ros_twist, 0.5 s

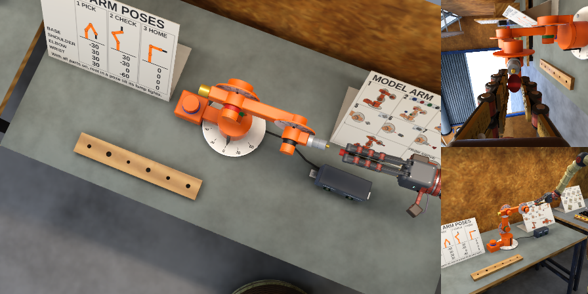R 665 175 340, -4 98 -17, -1 -17 -99, 18. Base. Camera 399 403 1417, 16 6 -99, 37 -93 0

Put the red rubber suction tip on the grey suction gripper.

twist: {linear: {x: 0.003, y: 0.043, z: -0.002}, angular: {x: 0.00, y: 0.00, z: 0.00}}
gripper: {position: 0.013}
cmd_vel: {linear: {x: 0.000, y: 0.000}, angular: {z: 0.000}}
